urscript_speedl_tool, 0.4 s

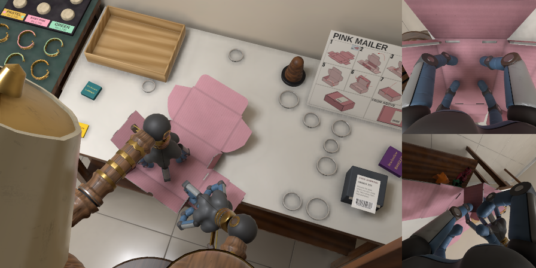R -42 1431 407, -50 71 50, -51 -70 50, 15, tips 0 0 179, 34 0 132, 0 34 132, -34 0 132. L -142 1480 557, 0 100 0, -18 0 98, 77, tips 0 48 179, 49 -1 179, 0 -49 179, -47 0 179. Base. Camera 2301, -1 91 41, 100 1 0

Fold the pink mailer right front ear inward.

speedl(in_tool([0.065, 0.057, 0.117, 0.00, 0.00, 0.00]), a=5) # right
rq_move(236) # right
set_thumb([0.000, 0.000, 0.000]) # right
set_index([0.000, 0.000, 0.000]) # right
set_middle([0.000, 0.000, 0.000]) # right
set_ring([0.000, 0.000, 0.000]) # right
speedl(in_tool([0.000, 0.000, 0.000, 0.00, 0.00, 0.00]), a=5) # left
rq_move(174) # left
set_thumb([0.000, 0.000, 0.000]) # left
set_index([0.000, 0.000, 0.000]) # left
set_middle([0.000, 0.002, -0.001]) # left
set_ring([0.000, 0.000, 0.000]) # left
set_base([0.000, 0.000, 0.000])
